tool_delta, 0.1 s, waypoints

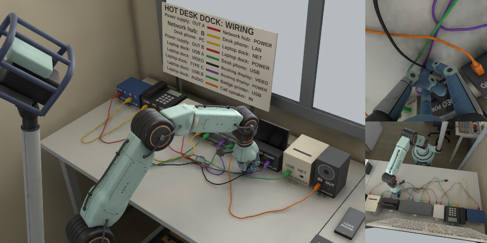R 155 1162 1299, 5 99 11, 40 -13 91, 16, tips 0 28 102, 8 4 147, -9 4 147. Base. Camera 1179, -4 58 81, 100 7 0

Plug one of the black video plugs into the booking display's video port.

R508502500500497521497t500500501i498499499m502500499 B500499500
